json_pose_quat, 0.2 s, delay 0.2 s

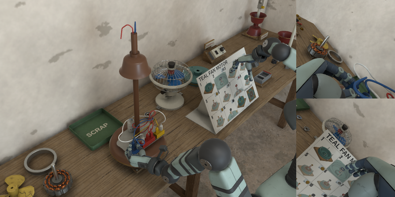R 499 -242 313, 0 0 -100, 100 0 0, 81, tips 13 -10 103, 18 89 104, 3 90 105, -11 90 102. L 555 313 161, 93 -36 -4, -35 -93 12, 7, tips 12 -28 104, 20 -46 106, 6 -49 105, -8 -36 48. Camera -159 769 1060, 63 -47 -61, -60 -80 0
{"right": {"position": [0.499, -0.242, 0.313], "rotation": [0.000, -0.707, -0.707, 0.001], "gripper": 0.081, "thumb": [0.013, -0.010, 0.103], "index": [0.018, 0.089, 0.104], "middle": [0.003, 0.090, 0.105], "ring": [-0.011, 0.090, 0.102]}, "left": {"position": [0.555, 0.313, 0.161], "rotation": [0.166, 0.714, -0.088, 0.674], "gripper": 0.007, "thumb": [0.012, -0.028, 0.104], "index": [0.020, -0.046, 0.106], "middle": [0.006, -0.049, 0.105], "ring": [-0.008, -0.036, 0.048]}}

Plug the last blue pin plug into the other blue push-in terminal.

{"right": {"position": [0.500, -0.241, 0.313], "rotation": [0.001, -0.707, -0.707, 0.001]}, "left": {"position": [0.556, 0.313, 0.165], "rotation": [0.166, 0.716, -0.088, 0.672], "gripper": 0.000, "thumb": [0.015, -0.046, 0.098], "index": [0.017, -0.036, 0.102], "middle": [0.005, -0.042, 0.102], "ring": [-0.008, -0.035, 0.048]}}
